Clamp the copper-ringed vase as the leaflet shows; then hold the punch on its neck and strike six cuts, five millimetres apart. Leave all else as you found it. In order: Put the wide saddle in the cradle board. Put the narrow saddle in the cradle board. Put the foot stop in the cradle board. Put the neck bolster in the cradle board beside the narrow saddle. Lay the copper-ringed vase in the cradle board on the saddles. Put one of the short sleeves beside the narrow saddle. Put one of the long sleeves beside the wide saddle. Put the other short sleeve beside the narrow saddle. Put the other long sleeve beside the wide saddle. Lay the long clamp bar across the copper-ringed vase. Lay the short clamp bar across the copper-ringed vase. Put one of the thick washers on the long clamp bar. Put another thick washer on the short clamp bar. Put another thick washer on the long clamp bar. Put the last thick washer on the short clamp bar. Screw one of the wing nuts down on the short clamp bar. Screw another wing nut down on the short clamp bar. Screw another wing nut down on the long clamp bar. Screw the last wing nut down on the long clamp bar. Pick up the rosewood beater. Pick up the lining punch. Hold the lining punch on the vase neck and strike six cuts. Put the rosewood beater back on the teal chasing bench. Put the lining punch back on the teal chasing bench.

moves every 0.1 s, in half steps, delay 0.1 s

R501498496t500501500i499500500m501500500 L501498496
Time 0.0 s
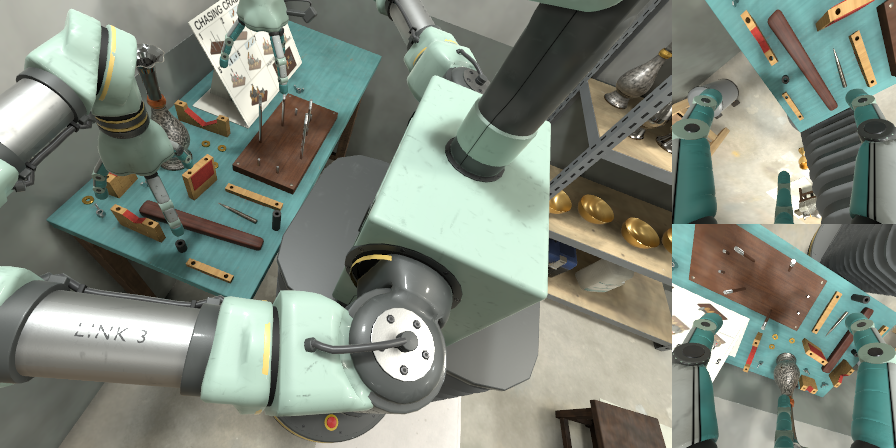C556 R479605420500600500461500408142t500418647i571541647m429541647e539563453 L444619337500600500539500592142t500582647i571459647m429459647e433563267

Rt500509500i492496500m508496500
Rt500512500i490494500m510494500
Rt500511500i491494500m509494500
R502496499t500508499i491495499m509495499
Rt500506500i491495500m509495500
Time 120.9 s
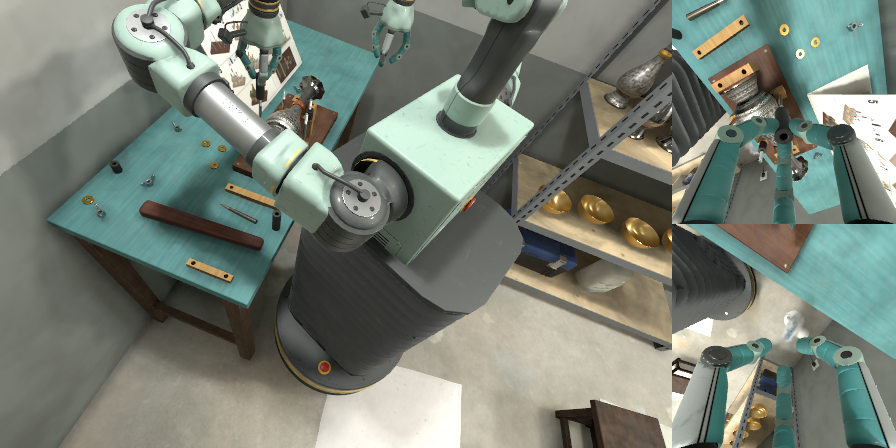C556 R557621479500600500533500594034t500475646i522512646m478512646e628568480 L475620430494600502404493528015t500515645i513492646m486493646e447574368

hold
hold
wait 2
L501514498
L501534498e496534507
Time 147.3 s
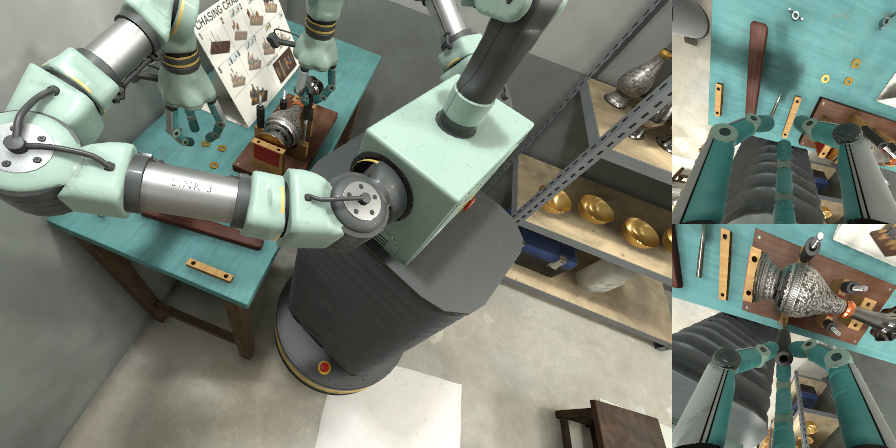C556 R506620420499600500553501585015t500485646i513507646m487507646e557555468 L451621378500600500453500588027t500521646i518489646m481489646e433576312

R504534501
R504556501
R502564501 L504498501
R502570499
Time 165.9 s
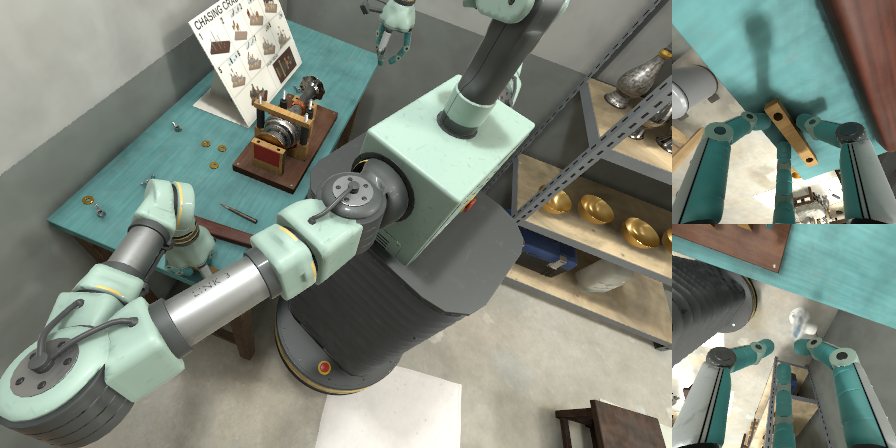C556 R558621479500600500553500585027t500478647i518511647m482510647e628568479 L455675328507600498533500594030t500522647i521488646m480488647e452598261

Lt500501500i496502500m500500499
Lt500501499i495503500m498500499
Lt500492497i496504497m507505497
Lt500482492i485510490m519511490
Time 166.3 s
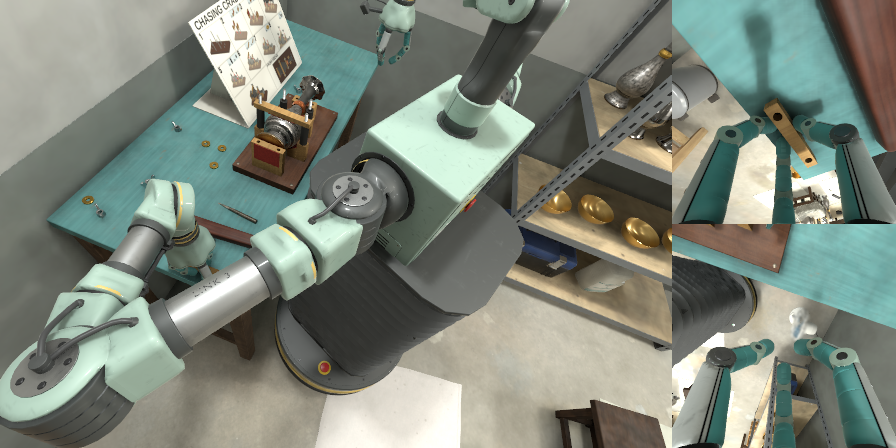C556 R558621479500600500553500585027t500478647i518511647m482510647e628568479 L455674328507600498533500594022t500521647i514491647m484490646e452598261

Lt500475487i477515482m527516482
Lt500474485i478517482m523517482
Lt500473485i484517487m515517487
Lt500475486i481515485m514518487
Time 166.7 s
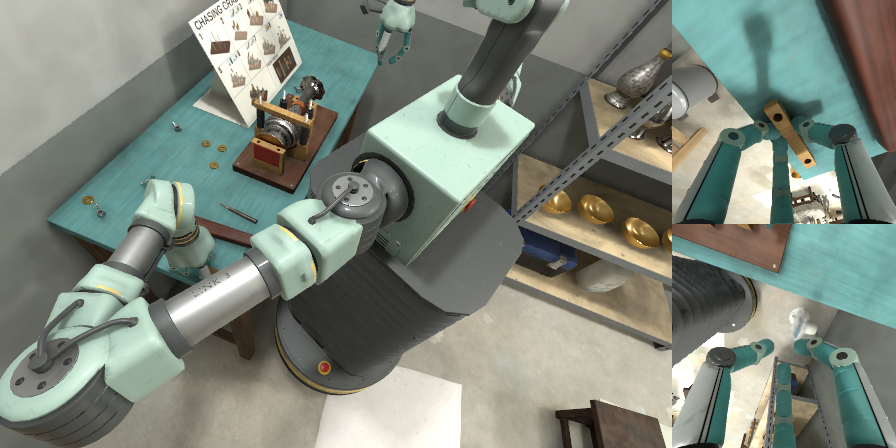C556 R558621479500600500553500585027t500478647i518511647m482510647e628568479 L455675328507600498533500594010t500518647i506492643m495492643e452598261

Lm518516484
Lt500476487
Li482515485m518516485
hold
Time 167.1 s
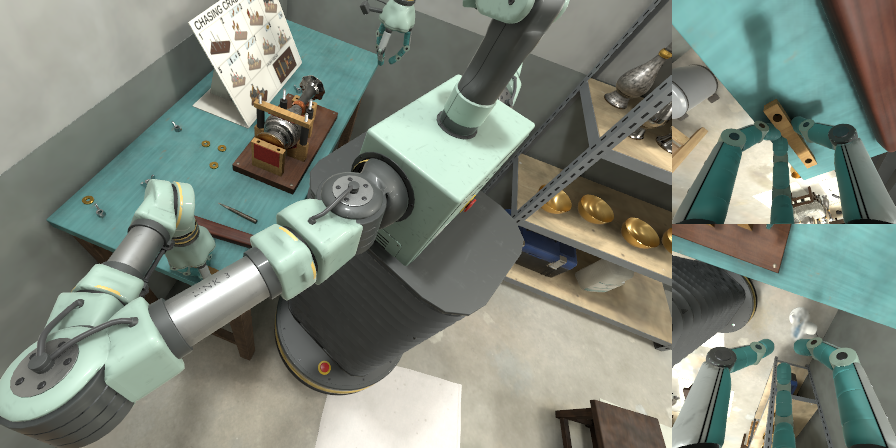C556 R558621479500600500553500585027t500478647i518511647m482510647e628568479 L455675328507600498533500594009t500518647i506492643m495492643e452598261

L501486498i483515485
L501466498
L501444511t500477487
L503428534i483515486
L507426564
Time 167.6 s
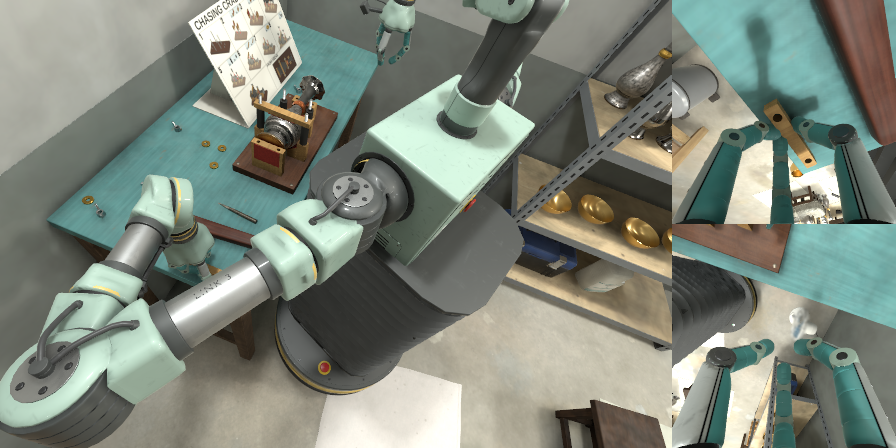C556 R558621479500600500553500585027t500478647i518511647m482510647e628568479 L455670328507600498533500595009t500518647i506492643m495492643e452598260

Re498502501 L508434593e432482596
Re499492498 L511442613
L510448621501500498500
L512448622502500499500m517515485
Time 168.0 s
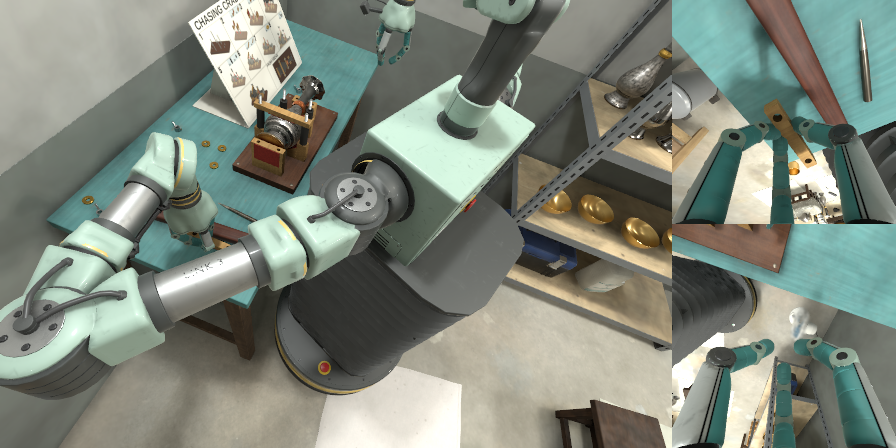C556 R558621479500600500553500585027t500478647i518511647m482510647e628568479 L456659342506600498533500594009t500518646i506492643m495492643e443595273

L512450622
L512450622
L512450622
L512448622
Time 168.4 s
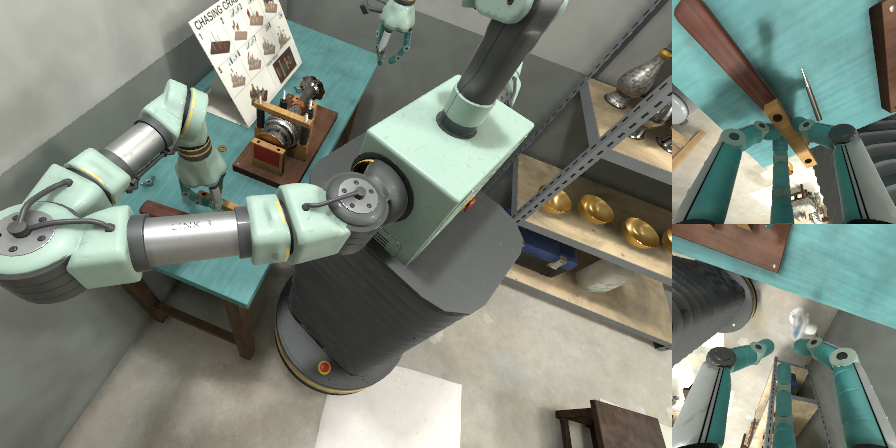C556 R558621479500600500553500585027t500478647i518511647m482510647e628567479 L458651363507600499533499594009t500518646i506492643m495492643e434591296

L515448620502500499500
L517448619
L524448618
L528448618
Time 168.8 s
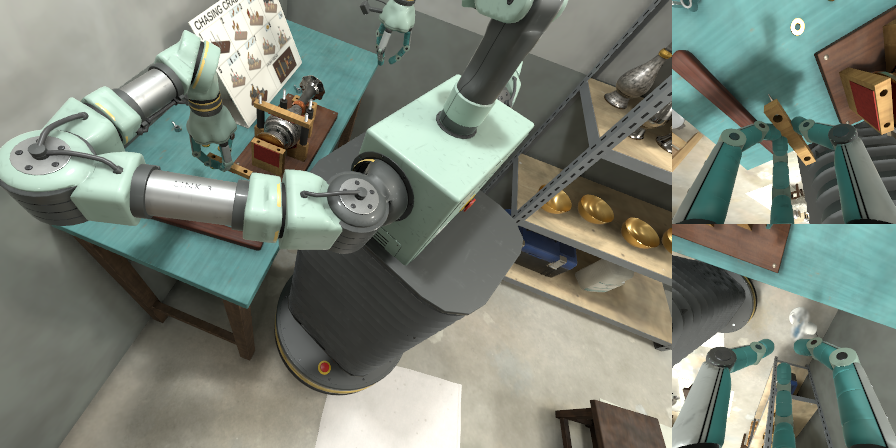C556 R558621480500600500553500585027t500478647i518511647m482510647e628567479 L460643383508600499533498594009t500518646i506492643m495492643e431586318

L535448615502500499500t500476487
L539450614
L544448612
L549448611
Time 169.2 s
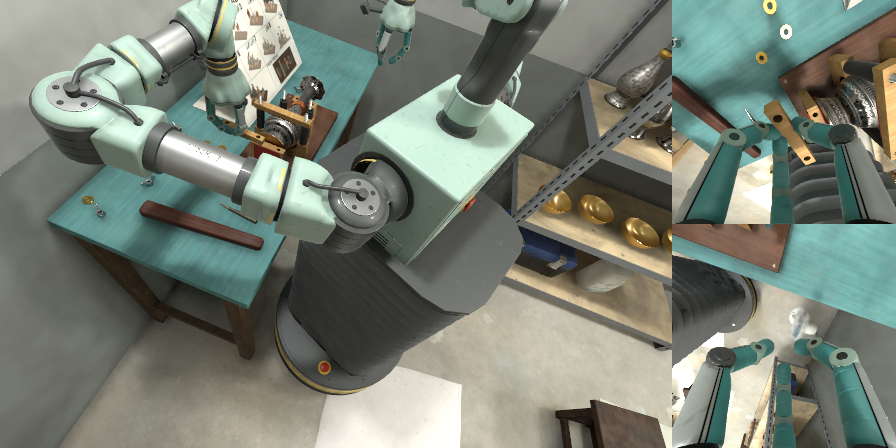C556 R558621480500600500553500585027t500478647i518511647m482510647e628567479 L465635404508600500533497594009t500518647i506492643m495492643e434581339

L551448609
L551448609
L549448609504502499500
L549448609
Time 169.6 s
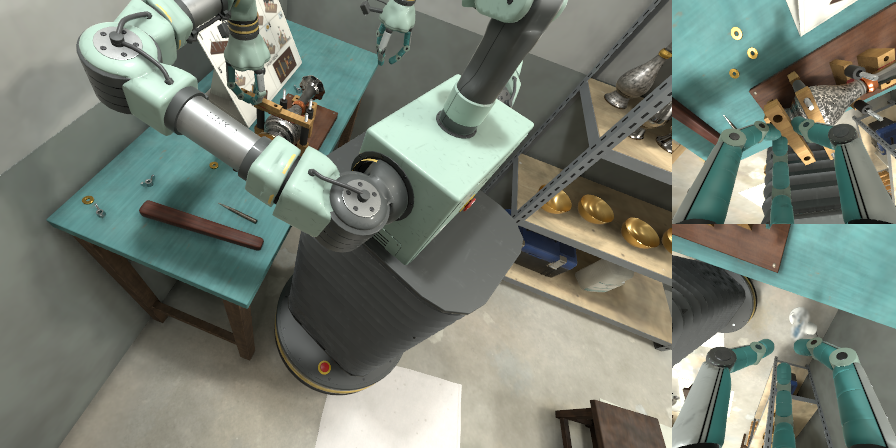C556 R558621480500600500553500585027t500478647i518511647m482510647e628567479 L474626423509600500533497594009t500518647i506492643m495492643e442574358

L547450608
L553466602502500499500
L563496588
L567534560
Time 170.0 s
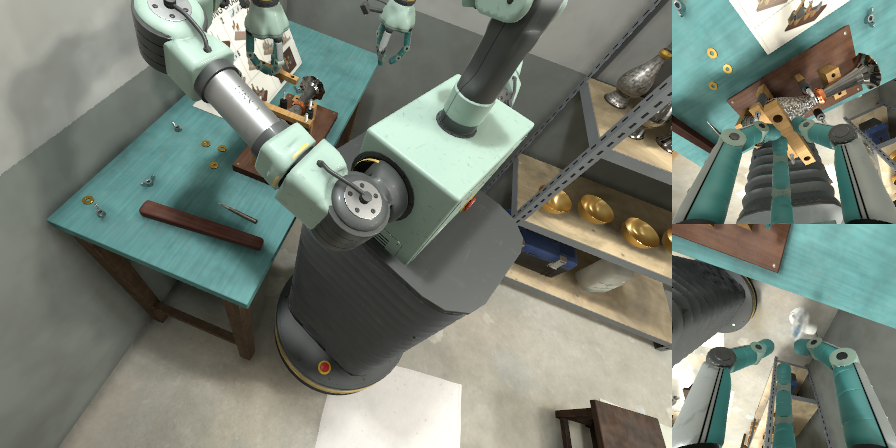C556 R558621480500600500553500585027t500478647i518511647m482510647e628567479 L482618442509600501533496594009t500518647i506492643m495492643e454568375

L562568525
L548580501m517515486
L532574490502500499500
L517552490
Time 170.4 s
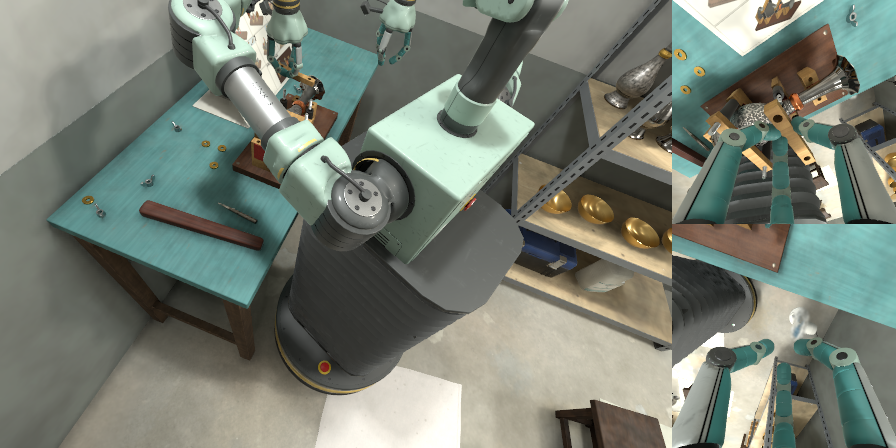C556 R558621480500600500553500585027t500478647i518511647m482510647e628567479 L492627449509600501533496594009t500518647i506492643m495492643e460574383

L508528492
L504510495t500477488
L501500496502500501500
hold
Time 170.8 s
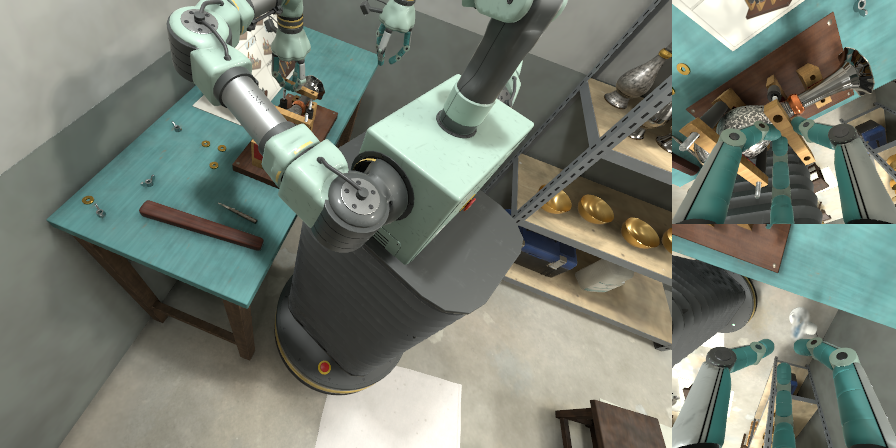C556 R558621480500600500553500585027t500478647i518511647m482510647e628567479 L495634448510599502533495594009t500518647i506492643m495492643e458579384

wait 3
Li484514486
L499498496m516515486
hold
hold
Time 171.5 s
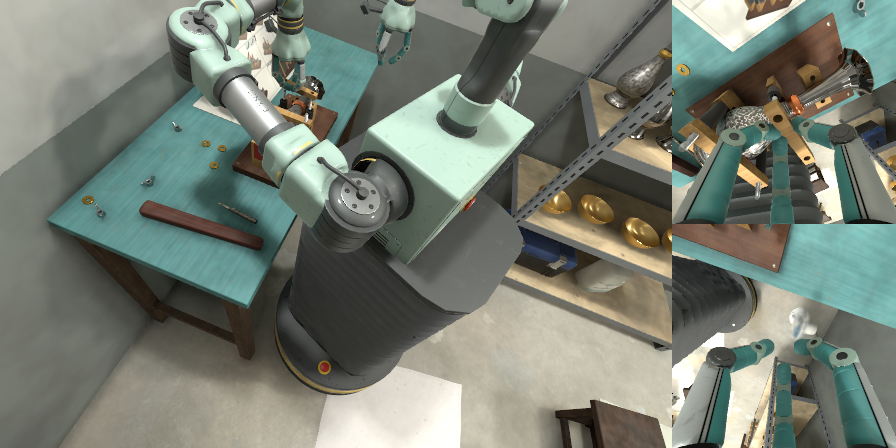C556 R558621480500600500553500585027t500478647i518511647m482510647e628567479 L494634448510599502533494594009t500518647i506492643m495492643e458579383

hold
L499500496499498496500
L497504495496498491500
L497508495497498489500
L498512493
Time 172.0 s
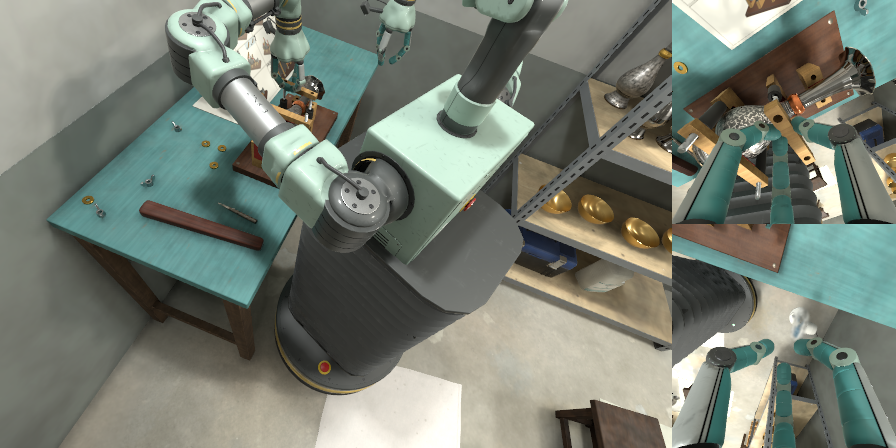C556 R558621480500600500553500585027t500478647i518511647m482510647e628567479 L494635448513599501533494594009t500518647i506492643m495492643e458580383

L500512494499500496500
L499512496
L501514496
L501516498
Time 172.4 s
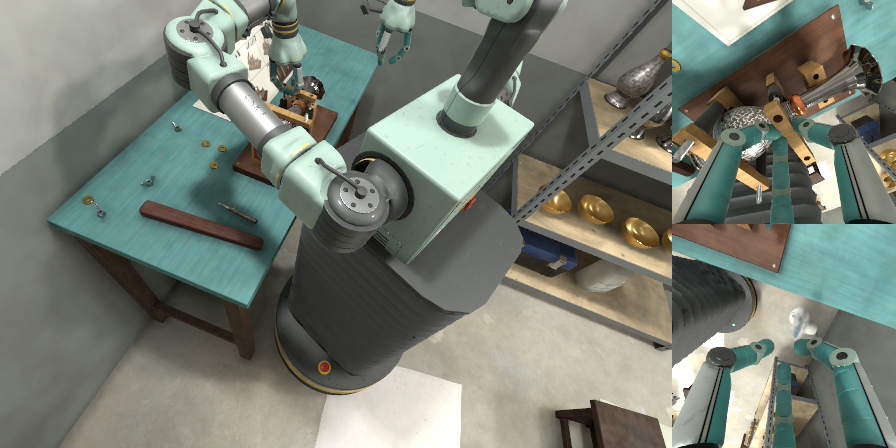C556 R558621480500600500553500585027t500478647i518511647m482510647e628567479 L494637448515599501532494594009t500518647i506492643m495492643e457583383

L501514496
hold
hold
hold
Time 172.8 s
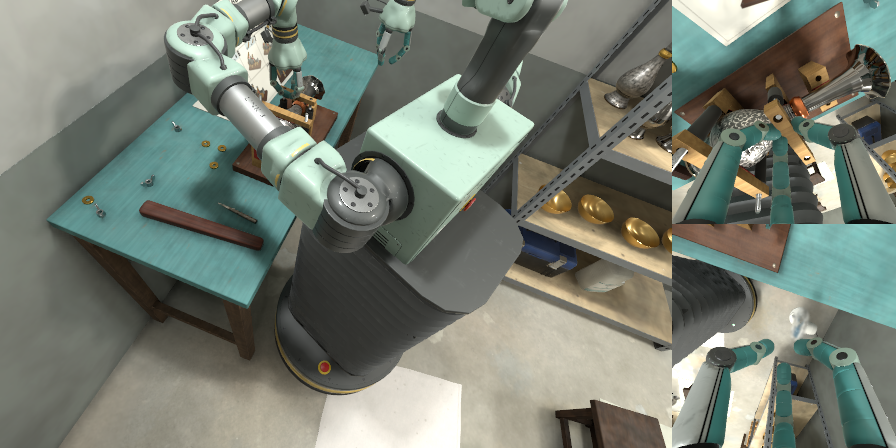C556 R558621480500600500553500585027t500478647i518511647m482510647e628567479 L494640448515599501532494594009t500518647i506492643m495492643e456584383

hold
L501498498500486500500
L501502496500474500500
L501506496500458500500
L499510496500452500500
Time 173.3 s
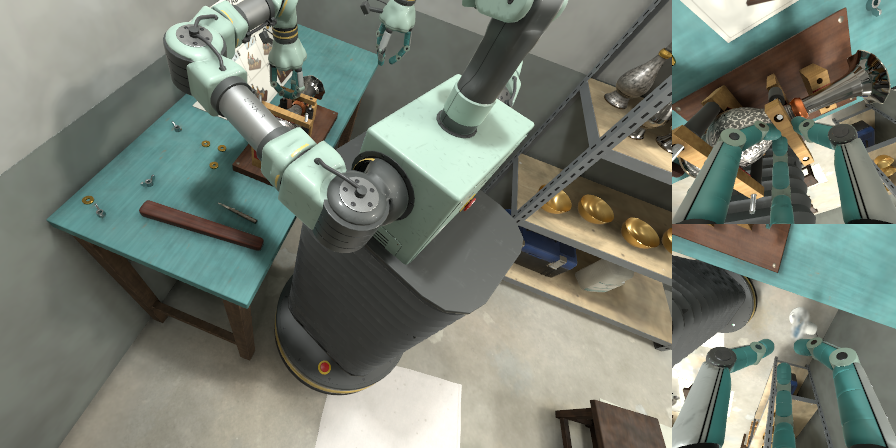C556 R558621480500600500553500585027t500478647i518511647m482510647e628567479 L494640448515599502524495597009t500518647i506492643m496492643e456585383

L499516496500460500500e494532498
L499524496500472500500e496532499
L499530498
L497530497
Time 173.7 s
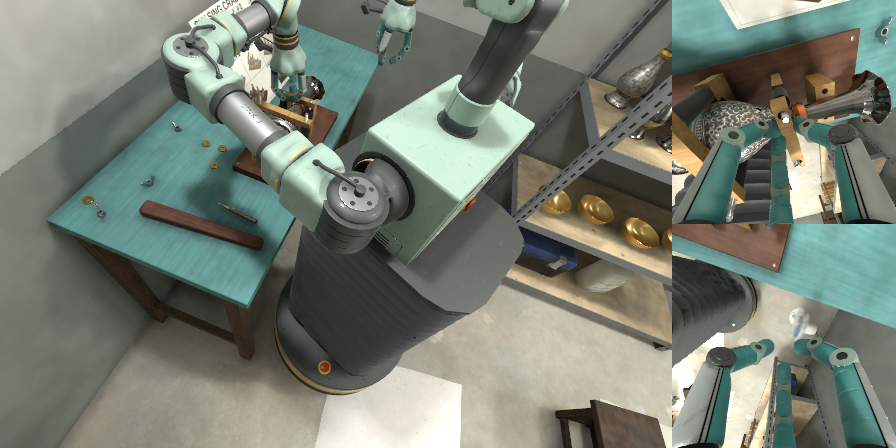C556 R558621480500600500553500585027t500478647i518511647m482510647e628567479 L495643448515599505503495600010t500518647i508493643m498491642e455589382

hold
L497512497
Lt500476487i481514486m514516487
Li480514485
